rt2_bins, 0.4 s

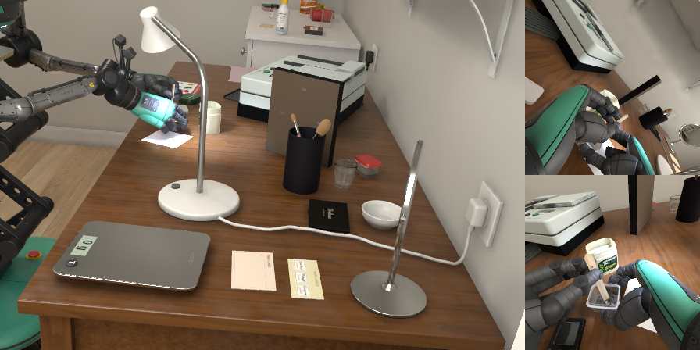R 509 46 19, 21 68 -70, 96 -28 2, 32, tips 15 21 124, 24 67 125, 7 68 125, -10 43 56, -22 42 51. L 503 61 91, 54 -84 -7, -83 -55 8, 0, tips 15 -42 124, 24 -54 125, 7 -54 125, -11 -43 56, -22 -42 51. Base. Camera 737 -1382 529, 1 91 -41, 100 3 9

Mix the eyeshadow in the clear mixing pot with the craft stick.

0 128 128 128 128 128 128 209 128 128 128 128 128 128 128 128 128 128 128 128 128 128 128 130 127 129 125 118 128 255 128 128 128 128 128 128 128 128 128 128 128 128 128 128 128 128 128 128
